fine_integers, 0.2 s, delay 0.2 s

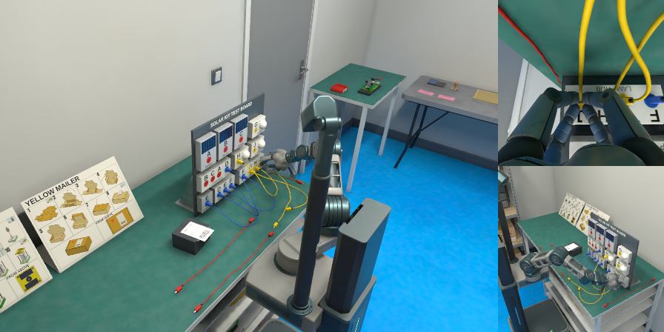R 534 -492 79, 82 3 -58, 39 71 58, 12, tips 0 -15 158, 14 0 158, 0 16 158, -16 0 157. Base. Camera -444 1044 1214, 49 -69 -53, -80 -60 4
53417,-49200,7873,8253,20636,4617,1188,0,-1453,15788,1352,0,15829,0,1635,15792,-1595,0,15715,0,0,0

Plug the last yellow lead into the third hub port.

52843,-49209,8373,8124,20525,4637,0,0,-1265,15706,233,0,15462,0,1619,15791,-1536,0,15740,26,0,23
